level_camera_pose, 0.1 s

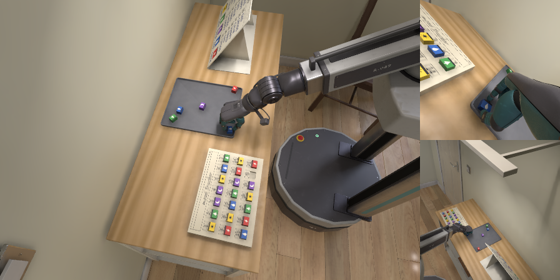R 85 828 518, 0 100 0, -100 0 -1, 8, tips 15 29 122, 15 68 123, 6 36 87, -9 31 78, -19 33 70. Base. Camera 855, 1 87 49, 100 -1 0
R521707380500600500400500499008t500500500i500500500m500500500r500500500l500500500 B500500500

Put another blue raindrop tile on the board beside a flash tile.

R521707380500600500400500499004t500504500i500496499r501500500
